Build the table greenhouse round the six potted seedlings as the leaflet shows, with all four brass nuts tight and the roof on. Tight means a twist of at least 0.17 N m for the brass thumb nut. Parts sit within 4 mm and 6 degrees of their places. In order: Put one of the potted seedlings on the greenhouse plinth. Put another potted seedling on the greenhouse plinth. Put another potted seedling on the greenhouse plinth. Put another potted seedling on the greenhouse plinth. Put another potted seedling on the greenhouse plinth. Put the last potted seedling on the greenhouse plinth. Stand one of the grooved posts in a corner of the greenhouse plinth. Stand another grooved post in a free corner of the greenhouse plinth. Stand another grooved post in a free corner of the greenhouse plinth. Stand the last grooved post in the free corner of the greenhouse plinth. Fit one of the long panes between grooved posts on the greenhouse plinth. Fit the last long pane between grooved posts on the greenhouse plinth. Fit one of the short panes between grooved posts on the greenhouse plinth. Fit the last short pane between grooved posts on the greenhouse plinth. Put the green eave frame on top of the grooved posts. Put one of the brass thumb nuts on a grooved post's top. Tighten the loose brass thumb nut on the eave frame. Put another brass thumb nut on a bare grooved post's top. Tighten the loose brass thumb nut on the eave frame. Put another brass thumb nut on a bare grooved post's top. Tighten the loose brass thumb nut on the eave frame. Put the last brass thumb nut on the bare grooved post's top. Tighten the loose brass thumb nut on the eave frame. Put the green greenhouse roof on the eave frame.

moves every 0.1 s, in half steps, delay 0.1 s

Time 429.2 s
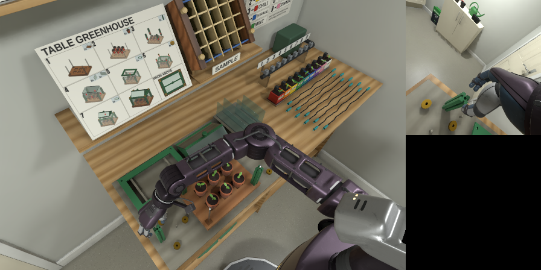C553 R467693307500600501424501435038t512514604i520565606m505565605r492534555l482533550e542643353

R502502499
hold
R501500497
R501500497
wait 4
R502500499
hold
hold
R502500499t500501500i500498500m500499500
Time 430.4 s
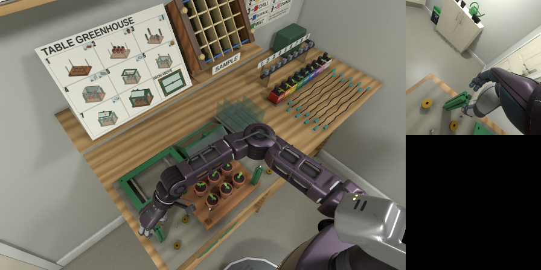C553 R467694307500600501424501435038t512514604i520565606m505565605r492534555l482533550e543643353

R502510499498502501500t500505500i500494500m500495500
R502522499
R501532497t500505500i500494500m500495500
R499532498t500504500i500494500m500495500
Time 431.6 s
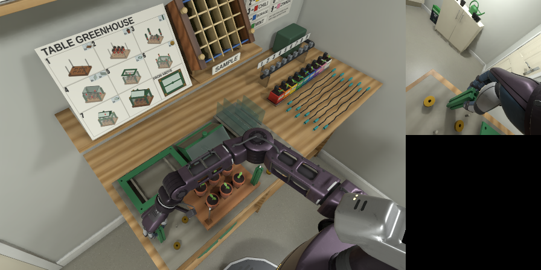C553 R467702307500600500424500435018t512522605i520552605m506553605r492534555l482533550e543648353

hold
R499492498i498490497m499493497r500500498l501501498
R499478498r500500498
R499452498r500500498l500500498
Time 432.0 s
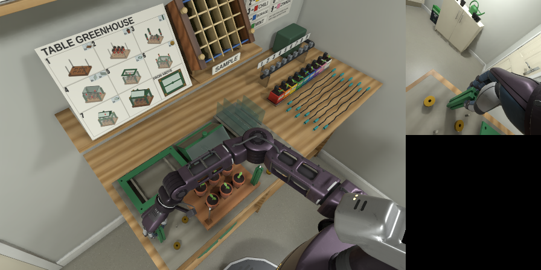C553 R467702308500600500424500435017t512523604i520552606m505553605r492534552l483533547e543648353

R501428497
R501406497r500500498l500500498e504442502
R501392497e502434499
R507384500e507430500
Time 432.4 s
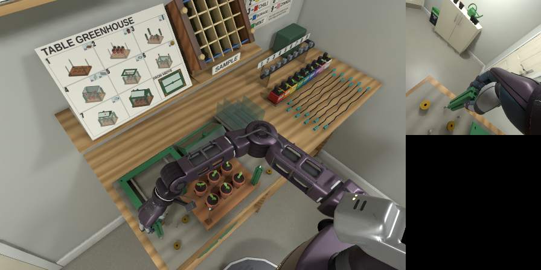C553 R467687308500600500424500435017t512523604i520552606m505553605r492534550l482533545e543641353

R515382502t501515496r500501498l500501499
R537394510
R562412520
R588438529
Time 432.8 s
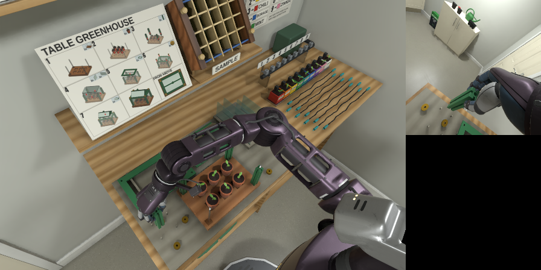C553 R472665309499600500424500435017t512523604i520552606m505553605r492534548l482534544e546628355

R605462535
R614484537i499491497r499501499l500501499e601490554
R614498537e605498549
R604504533e599506539
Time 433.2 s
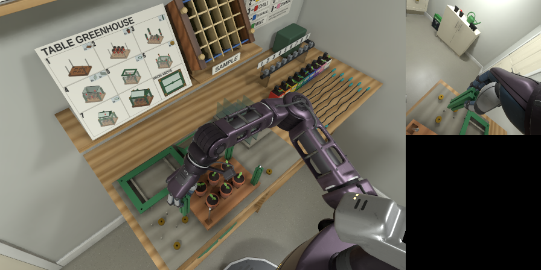C553 R493658316499600500424499436017t512523604i520552606m505553605r492535547l482535543e563624364

R585510526e583514530
R558514517e557514518
R531514508e533510510
R511512502e515506505
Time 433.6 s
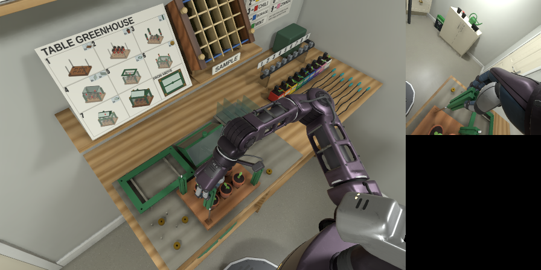C553 R508660321499600500424499436017t512523604i520551606m505553605r491535547l482535543e580625371

hold
hold
hold
hold
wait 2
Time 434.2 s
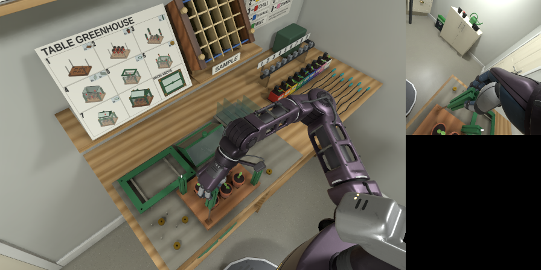C553 R509661321500600500424500435017t512523604i520551606m505553605r491535547l482535543e582626371

hold
hold
R500500496
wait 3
R498500497499504498500
R494502494498512494500t503516496m500494498r500501500
R494504494497514492500
R497506495
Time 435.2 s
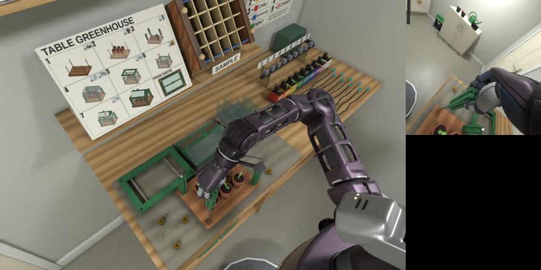C553 R509661321501600499422500438017t512523604i520551606m505553605r491535547l482535543e581626371

R498506497
R501506497
R501508497
R500508496
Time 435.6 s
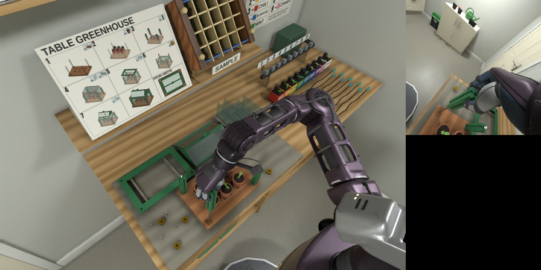C553 R508662321503600498419502441017t512523605i520552606m505553605r491536547l482535543e581626371

R498506497
hold
hold
R501500497
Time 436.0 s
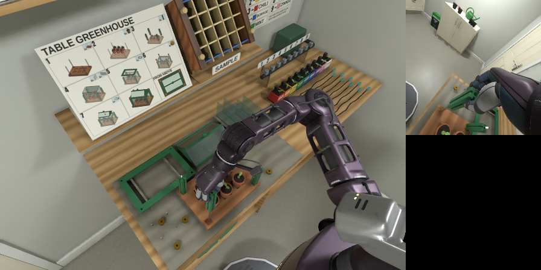C553 R508664321503600498419502441017t512523605i520552606m505553605r491536547l482535543e581626371

hold
R501502497
R500518496
R500536496
R501558497
R502578499
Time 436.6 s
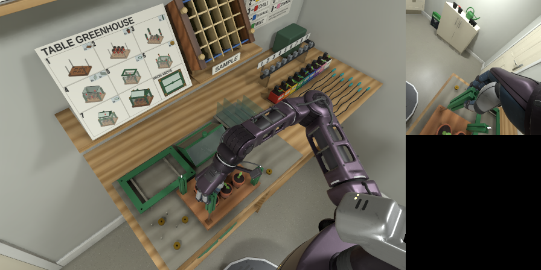C553 R508667320503600498419501441017t512523605i520551606m505553605r491536547l482535543e581628371

R497582499e502536506
R499578498e500536504
R500578496e500540504
R501574497
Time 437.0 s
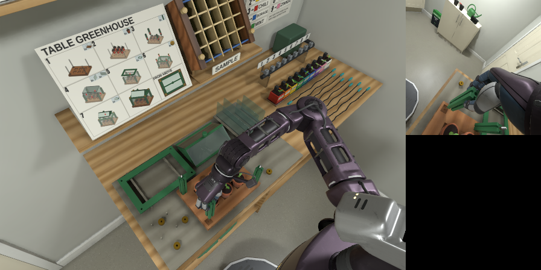C553 R508683321504600498419502441017t512522605i520551606m505553605r491536547l482535543e580636372

R501560497
R501542497
R501520497
R501508497
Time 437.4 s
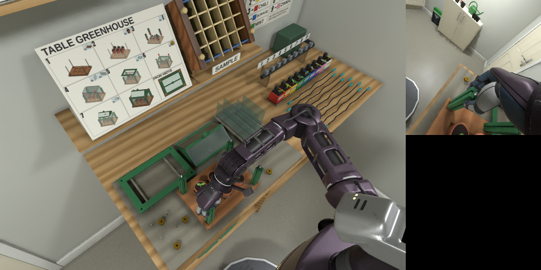C553 R508695321503600498419501441017t512522605i520551606m505553605r491536547l482535543e580643372

hold
hold
hold
R500500496500502500500
R500502496
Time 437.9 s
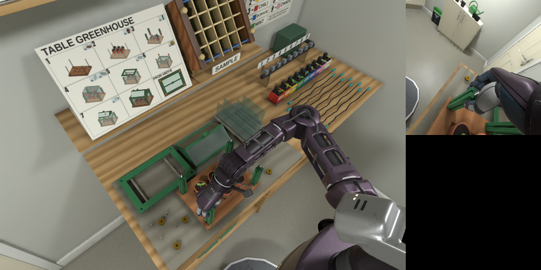C553 R508696321503600498419501441017t512522605i520551606m505553605r491536547l482535543e580644372

R501504497
R501504497
R501506497
R500508496
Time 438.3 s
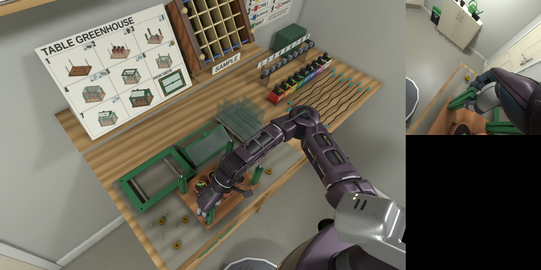C553 R508697321503600498419501441017t512523605i520551606m505553605r491536547l482535543e580644372

hold
hold
R501500497
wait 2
R500498496t501508498i499496499m500497499
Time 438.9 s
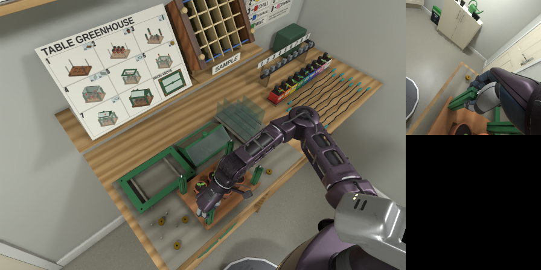C553 R508698321503600498419501442017t512522605i520551606m505553605r491536547l482535543e580645372

R500496496t500499500i500499500m500499500
Rt500498500i500502500m500502500
Rt500496500i500504500m500504500
Rt501494500i500511500m500508500r500500501l500500501
Rt501495500i500509500r500497503l500500503
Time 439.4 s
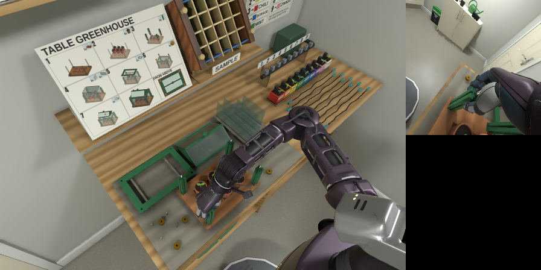C553 R508698320503600498419501442023t512519605i520554606m505556605r491536547l482535543e580645372

Rt501499500i500505500r500498505l500499503
Rr500499503l501498504
R499492498r500500502l500499503
R499476498t500501500r500500502
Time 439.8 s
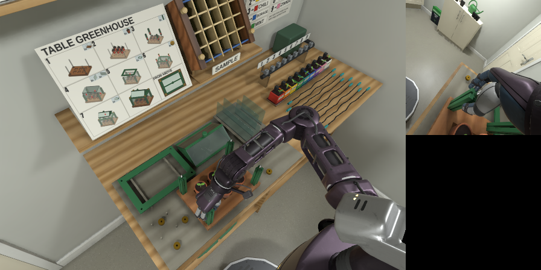C553 R508698320503600498419501442032t513516605i520561606m505561605r491534551l482534547e580645372

R499458498
R501440497r500500502l500500501
R500436496r500500502
R500442496
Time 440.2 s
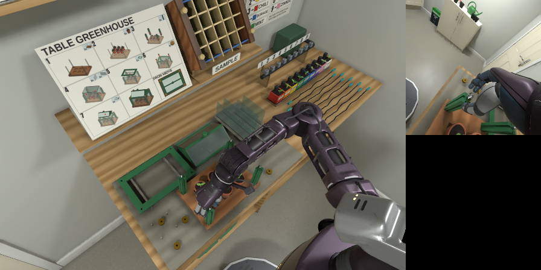C553 R508688321503600498419501442032t513517605i520561606m505561605r491534553l481534548e580641373

R500458496r500500502l501500501e502472499
R499478498e502480499
hold
Rl500499501
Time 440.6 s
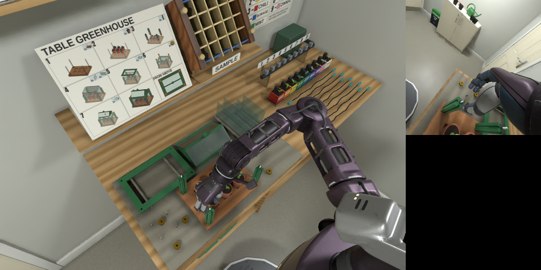C553 R508681320503600498419501442032t513517605i520561606m505561605r492534556l482534550e580635372

hold
hold
B499495504
B497487513
B494477522
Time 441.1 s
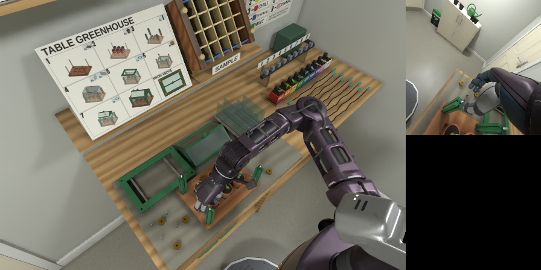C553 R509682320504600498419502441032t513517605i520561606m505561605r492534556l482533550e581635373

B492467530
B491458539
R506498501 B490452546
B488446551
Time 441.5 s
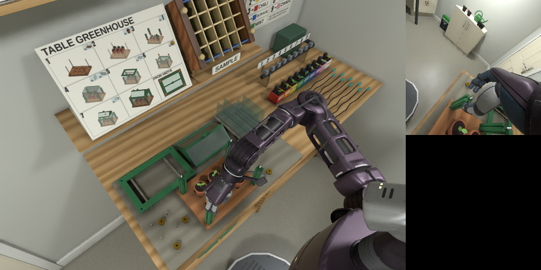C553 R517681321504600498426502433032t513517605i520561606m505561605r492534556l482533550e583635379

B488442554
B488440557
B488440557
B487440556
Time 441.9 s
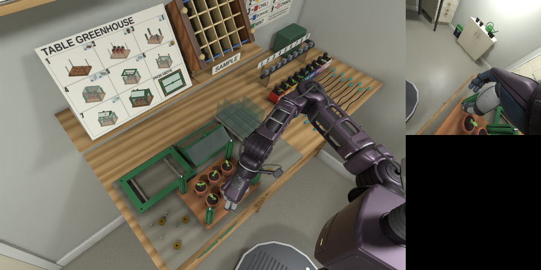C553 R530681323504600499438501421032t513517605i520561606m505561605r492534556l482533550e585635391

B488443553
B489448549
B490454544
B491462537
